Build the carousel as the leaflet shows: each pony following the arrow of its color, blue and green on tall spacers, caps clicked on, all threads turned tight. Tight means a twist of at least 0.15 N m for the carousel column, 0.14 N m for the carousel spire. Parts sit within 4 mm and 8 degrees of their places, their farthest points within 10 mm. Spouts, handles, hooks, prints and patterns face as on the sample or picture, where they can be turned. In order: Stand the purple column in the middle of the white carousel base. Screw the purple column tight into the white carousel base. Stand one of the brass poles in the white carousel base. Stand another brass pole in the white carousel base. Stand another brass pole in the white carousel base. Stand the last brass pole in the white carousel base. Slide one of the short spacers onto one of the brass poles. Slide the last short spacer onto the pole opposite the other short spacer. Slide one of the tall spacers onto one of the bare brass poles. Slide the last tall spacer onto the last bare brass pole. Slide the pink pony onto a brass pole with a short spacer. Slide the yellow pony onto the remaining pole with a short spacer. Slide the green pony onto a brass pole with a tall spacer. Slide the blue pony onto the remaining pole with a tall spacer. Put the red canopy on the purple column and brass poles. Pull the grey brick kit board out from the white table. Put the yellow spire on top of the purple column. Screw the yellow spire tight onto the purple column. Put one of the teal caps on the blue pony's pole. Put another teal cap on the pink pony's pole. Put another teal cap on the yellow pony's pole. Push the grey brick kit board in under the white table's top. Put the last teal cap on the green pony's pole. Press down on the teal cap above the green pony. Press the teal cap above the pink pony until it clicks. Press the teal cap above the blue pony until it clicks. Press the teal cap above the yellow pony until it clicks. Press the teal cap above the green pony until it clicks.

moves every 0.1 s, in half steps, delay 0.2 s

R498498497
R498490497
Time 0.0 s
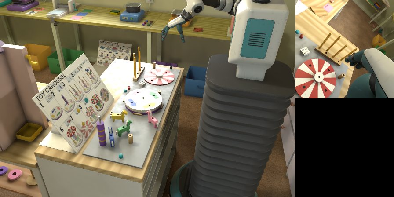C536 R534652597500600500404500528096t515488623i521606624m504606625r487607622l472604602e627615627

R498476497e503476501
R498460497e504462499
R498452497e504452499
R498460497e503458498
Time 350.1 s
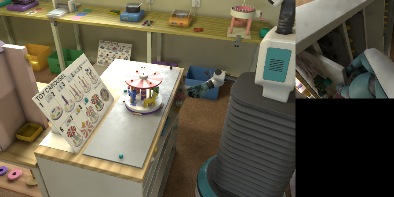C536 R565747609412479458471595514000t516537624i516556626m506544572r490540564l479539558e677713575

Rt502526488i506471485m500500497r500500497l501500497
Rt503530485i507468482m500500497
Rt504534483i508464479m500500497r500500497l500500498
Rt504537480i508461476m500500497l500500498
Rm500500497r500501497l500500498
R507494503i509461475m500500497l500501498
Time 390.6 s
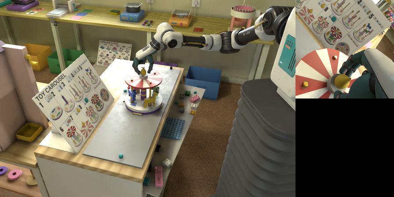C536 R493667534501600501402501478034t515522624i523571626m506571625r490540566l478539560e595628543

R501496497498416501500
R501496497500412500500
R501496497500406500500
R501496494500412500500
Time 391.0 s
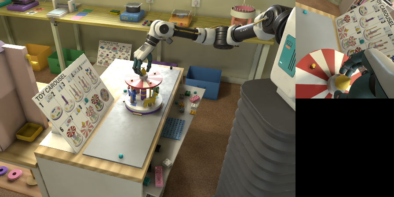C536 R493667534500600500432500427034t515522624i523571626m506571625r490540566l478539560e583628538

R503496493500426500500
R504496495502450499500
R503496498502478499500
R504496499
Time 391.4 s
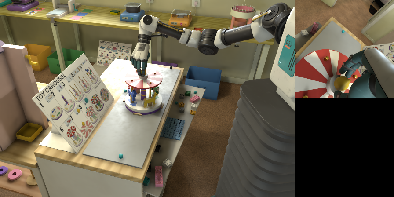C536 R493667534499600499483499402034t515522624i523571626m506571625r490540566l478539560e565625527

hold
hold
R503496498t500504500i500494500m500495500
hold
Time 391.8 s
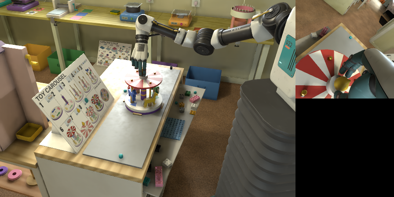C536 R493667534500600500488500401034t515522624i523571626m506571625r490540566l478539560e564625526

Rt500504500i500494500m500495500
Rt500504500i500494500m500495500
Rt500499500i500494500m500495500
Ri500494500m500495500
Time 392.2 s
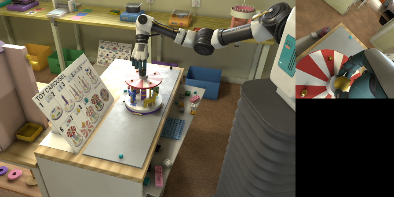C536 R493667534500600500488500401025t515526624i524565626m506566625r490540566l478539560e564625526

Rt500504499i500498499m500499499r500500499
Rt501510498i499498498m500498498r500501498l501500498
Rt501514497i499496498m500496498r500500497
R504496499m500495498r500500497l501500497
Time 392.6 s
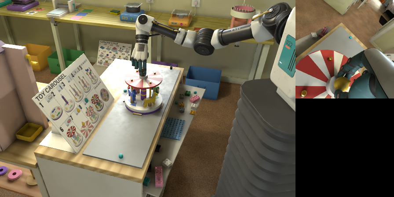C536 R493667533500600500488500401023t515525624i524562626m506564626r490540566l478539559e564625526

R503496498500510500500t501511498i499494499r500500497
R503496498500532500500t501510498i499494498m500494498r500500497l501500497
R503496501501558502500r500500497
R504496502501582502500
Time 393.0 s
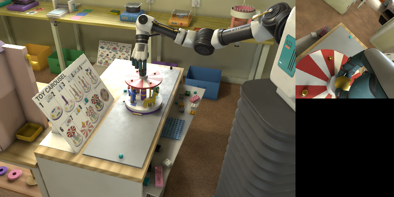C536 R493667534500600500482500402021t515527624i524562626m507564625r490540562l479539556e568626528

R504496502500592500500r500500497l500500498
R503496501500590500500
R503496501500588500500
R502496499499584503500i499493498m499493497r500501498l500501498
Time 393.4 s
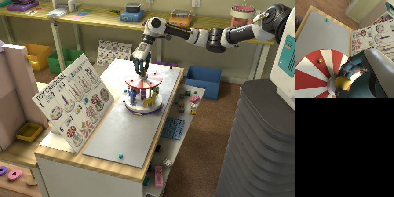C536 R493667534501600501432501427021t515528624i524563625m507565626r491540559l479539554e587627540

R502496499499584503500
R503496501500586500500
R503496501500594500500r499501499l500501499
R503496501502600499500
